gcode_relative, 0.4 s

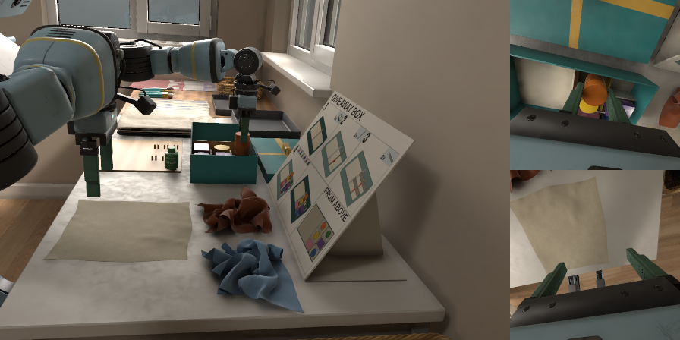R 402 -158 150, 0 0 -100, 0 -100 0, 110. L 706 284 100, 0 0 -100, -2 -100 0, 41. Base. Camera 552 -887 444, 15 92 -35, 99 -14 7

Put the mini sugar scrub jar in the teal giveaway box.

T2 G91 G1 X-0.6 Y0.1 Z-18.2 A0.0 B0.0 C0.0 S38.4
